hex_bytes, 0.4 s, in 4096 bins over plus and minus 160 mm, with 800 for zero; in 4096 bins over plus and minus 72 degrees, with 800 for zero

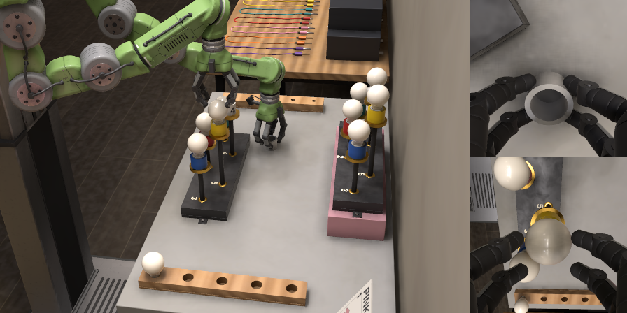R -80 802 1475, 0 100 0, 99 0 -13, 44, tips 19 -31 146, 18 30 146, -18 30 146, -18 -30 146. L 71 1094 1721, 0 100 0, 65 0 76, 25, tips 18 21 146, 18 -20 146, -18 -20 146, -18 21 146. Base. Camera 1121, -2 56 83, 100 4 0

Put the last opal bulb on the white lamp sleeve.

5678257A77FC8007CF8288007EF7F880081E80580081E7FA8007E77F8800800800800800800ED68008008008007F17FC8007F17FD800800800800800800
